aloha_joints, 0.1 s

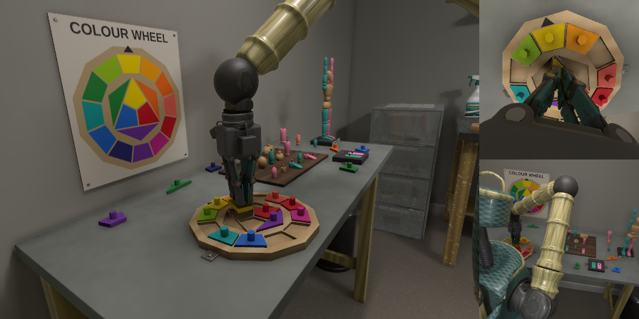R joints 133 -9 56 105 -47 -50 92, 529 261 63, -1 0 -100, -16 -99 0, 8. Torso joints 510. Base. Camera 62 570 297, 80 -53 -27, -56 -83 -4
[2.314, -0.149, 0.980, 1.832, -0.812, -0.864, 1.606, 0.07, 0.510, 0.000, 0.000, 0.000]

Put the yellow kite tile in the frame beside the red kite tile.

[2.312, -0.151, 0.977, 1.833, -0.815, -0.859, 1.605, 0.00, 0.510, 0.000, 0.000, 0.000]
